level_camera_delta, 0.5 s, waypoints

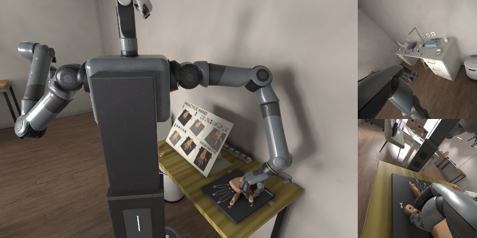R 330 680 661, 0 100 0, -99 0 11, 13, tips 18 32 123, 25 61 125, 6 61 124, -14 43 56. L -663 276 1028, 0 100 0, 10 0 -99, 96, tips 17 13 122, 29 -106 123, 6 -107 125, -18 -107 121. Base. Camera 716, 0 42 91, 100 0 0

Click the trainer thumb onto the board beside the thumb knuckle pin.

R500504500500503500487t505531486i499483493m500485493r500500500 L500500500 B500500500
